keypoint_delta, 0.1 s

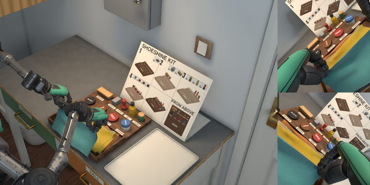R -170 1059 1022, 1 100 0, 57 -1 82, 0, tips 16 34 124, 22 47 124, 5 43 123, -10 43 56, -22 42 51. L -327 1061 1146, -1 100 0, -79 -1 -61, 0, tips 16 -49 122, 23 -62 124, 7 -60 124, -10 -43 56, -22 -42 51. Base. Camera 1172, 0 65 76, 100 -1 0

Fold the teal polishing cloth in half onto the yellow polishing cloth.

R508508508501501500501501500t502523491i498488494m499493495r500500500l501499501 L508508509500501500500501500t502482491i498509497m499510496r500500500l500500500 B500500500
